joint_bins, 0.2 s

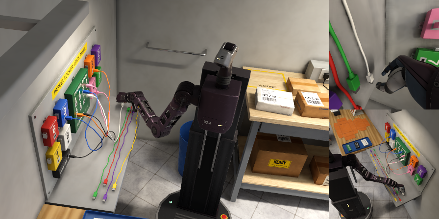R joints -3 18 129 93 5 -52 -76, -219 -606 897, -71 -22 -67, 28 -96 2, 12, tips 12 22 104, 13 56 105, 6 36 63, -9 34 56, -18 33 51. Torso joints 742. Base. Camera 1429 54 2152, -79 -18 -59, -28 96 8

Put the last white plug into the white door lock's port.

125 127 128 116 132 137 128 37 128 128 128 128 128 128 128 128 128 128 128 128 128 128 128 128 128 128 128
